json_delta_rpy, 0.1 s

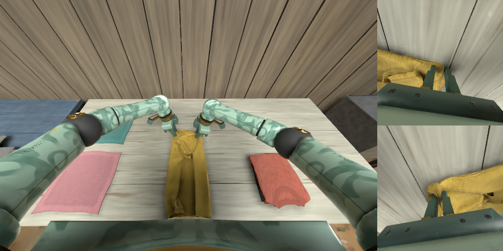R 518 -46 807, 0 26 -97, -100 0 0, 12. L 542 77 797, -6 -24 -97, 100 0 -6, 23. Base. Head 0 52. Camera 136 0 1380, 61 0 -79, 0 -100 0

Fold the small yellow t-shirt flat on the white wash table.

{"right": {"position": {"x": 2.0, "y": 0.9, "z": 0.1}, "rotation": {"roll": 0.0, "pitch": -0.2, "yaw": 0.0}, "grip": 0.05}, "left": {"position": {"x": -1.8, "y": 0.4, "z": -0.6}, "grip": 0.12}}
